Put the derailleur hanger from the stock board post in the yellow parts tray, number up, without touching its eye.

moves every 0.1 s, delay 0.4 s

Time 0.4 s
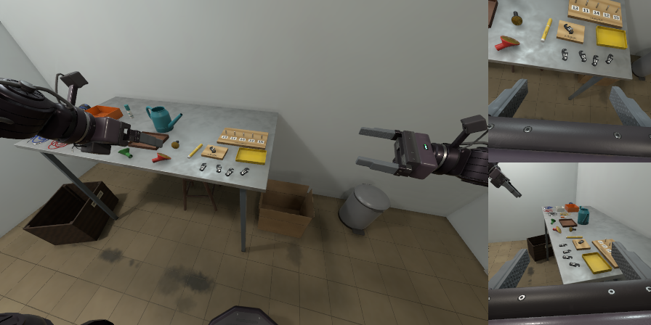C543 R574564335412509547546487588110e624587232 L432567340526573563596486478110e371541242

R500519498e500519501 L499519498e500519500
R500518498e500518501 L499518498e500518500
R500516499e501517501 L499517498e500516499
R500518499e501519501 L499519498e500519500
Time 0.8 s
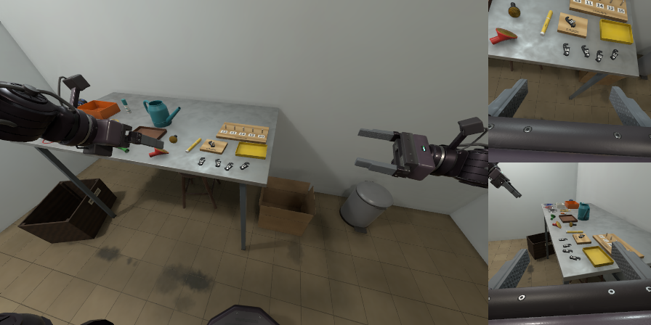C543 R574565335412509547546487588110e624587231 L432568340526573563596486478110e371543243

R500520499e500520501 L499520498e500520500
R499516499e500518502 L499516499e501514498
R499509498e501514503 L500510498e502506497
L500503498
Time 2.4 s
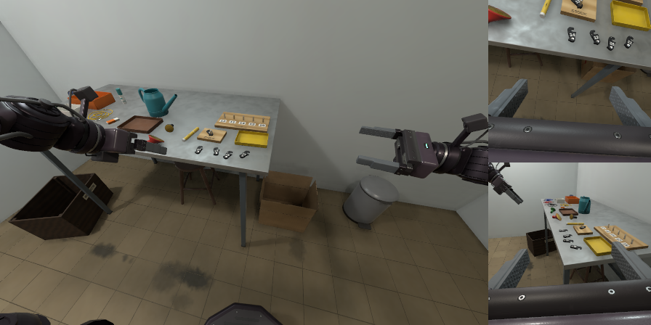C543 R574563335412509547546487588110e624588232 L432576341526574563596486478109e371542240

L518506538500499500500e522527551
L522503543500497501500e525513551
L523501546500493502500e530500553
R500500499 L523501547499487503500e533489552
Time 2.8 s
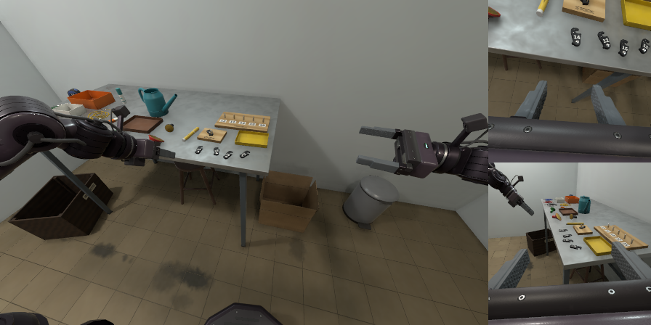C543 R575563335412509547546487588110e625588232 L436590355526573563596485478051e372562256

L521501545498483503500e538481550
L518500541498481504500e542479546
L516501538499481504500e547485541
L515502537499481504500e552487537
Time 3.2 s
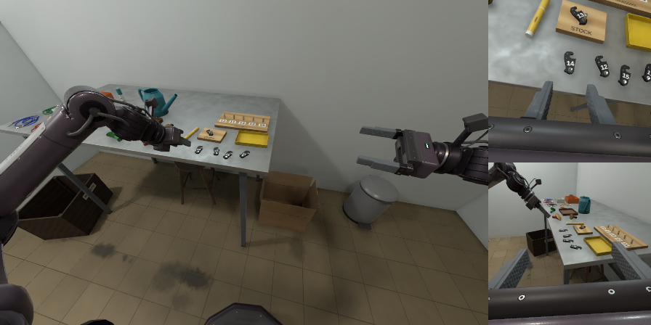C543 R575563334412509547546487588110e624588232 L445592375520575564598487485044e383568279

L514505536498481503500
L514506537498482503500
L512508535499483503500
L509508531500486502500
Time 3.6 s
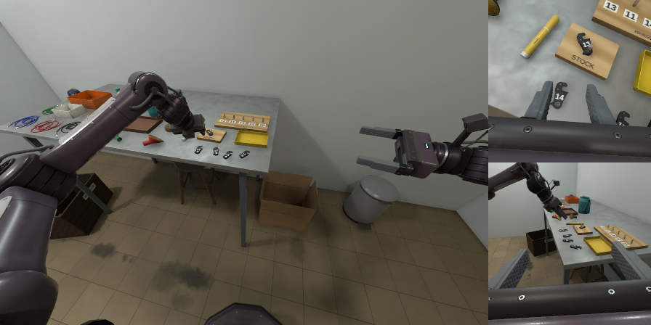C543 R574563334412509547546487588110e624588231 L453593393498577563599492512044e401561299

L506507527500489502500
L503505520500493501500
L501504512500496500500e532499501
L498503505
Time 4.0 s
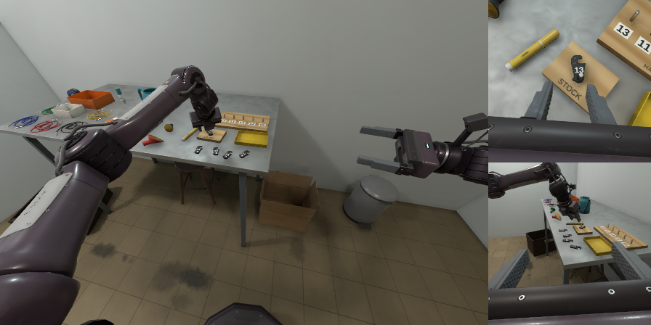C543 R574563334412509547546487588110e624588231 L459597409478579558593498538044e426555310

L497502499500499500500
L498499498
hold
hold
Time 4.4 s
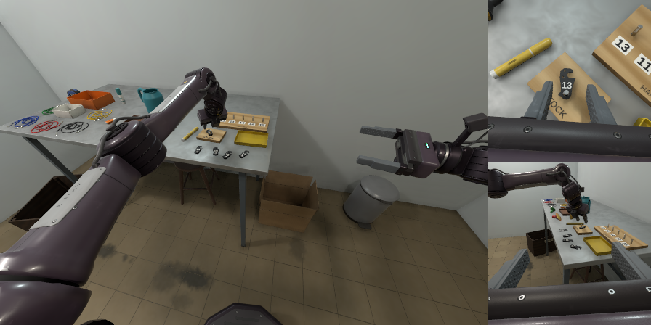C543 R574563334412509547546487588110e623588231 L461600418472579554589500546044e445552312

hold
L498500497
L497499496
hold
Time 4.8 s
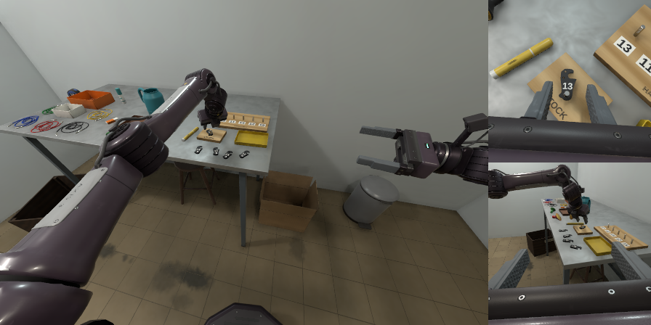C543 R574563334412509547546487588110e624588231 L461600418471579554589500547044e446552312

L499499497
hold
hold
L497503502
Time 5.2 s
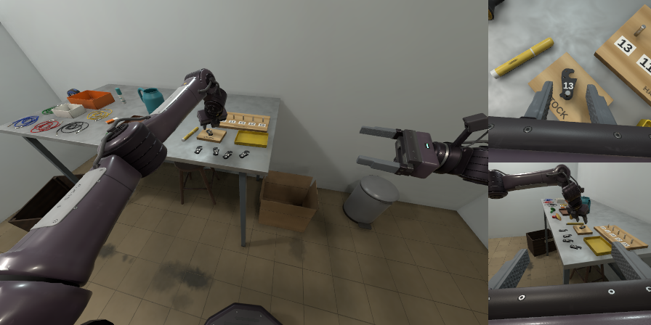C543 R574563334412509547546487588110e624588231 L461600418471579554588500547044e445552312

L494507506499499499500
L493511509499499498500e525497497
L493514510499500498500e524500498
L494515507499500499500e516504498
